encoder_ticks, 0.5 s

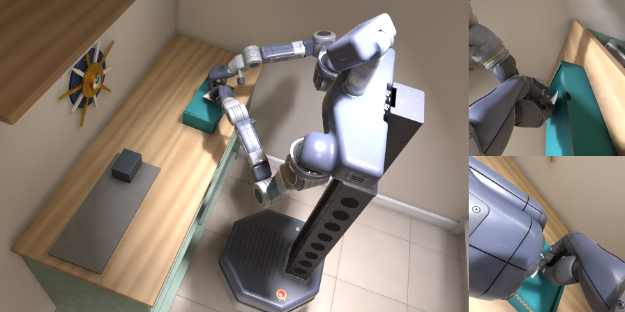R joints 76 75 -102 105 51 -47 27, 500 -295 93, 7 -6 -100, 97 23 6, 0, tips 13 43 123, 22 51 125, 4 53 126, -12 51 122, -28 53 110. L joints -50 25 5 82 12 -41 -53, 470 -232 96, 62 -23 -75, -5 94 -33, 0, tips 13 -46 123, 21 -52 126, 4 -51 125, -12 -47 122, -27 -49 109. Torso joints 583. Base. Camera 192 903 1234, 8 -62 -78, -94 -31 14
2907,2897,885,3240,2623,1517,2357,0,13,43,123,22,51,125,4,53,126,-12,51,122,-28,53,110,1478,2328,2102,2977,2183,1580,1440,0,13,-46,123,21,-52,126,4,-51,125,-12,-47,122,-27,-49,109,583,0,0,2048

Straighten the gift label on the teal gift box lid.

2904,2876,875,3234,2594,1518,2370,0,15,45,122,22,49,125,4,52,125,-12,51,122,-28,53,110,1477,2327,2102,2976,2182,1581,1441,0,17,-61,117,20,-40,121,5,-45,122,-12,-47,122,-27,-49,109,583,0,0,2048
